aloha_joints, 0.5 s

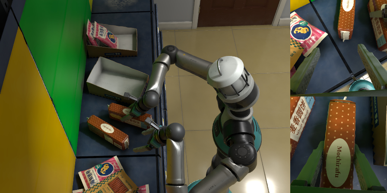R joints 90 40 -89 116 -124 95 96, 477 -144 1246, 53 -22 -82, -38 -92 0, 49. L joints 77 41 -50 132 -112 100 54, 405 60 1353, 58 -27 -77, -42 -91 0, 75. Torso joints 483. Camera 358 757 2643, 2 -58 -81, -100 2 -3
[1.344, 0.710, -0.874, 2.311, -1.957, 1.737, 0.949, 0.94, 1.578, 0.704, -1.553, 2.020, -2.167, 1.666, 1.675, 0.62, 0.483]

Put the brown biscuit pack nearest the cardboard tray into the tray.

[1.343, 0.711, -0.874, 2.312, -1.958, 1.736, 0.949, 0.94, 1.737, 0.770, -1.442, 1.925, -1.992, 1.719, 1.466, 0.56, 0.483]
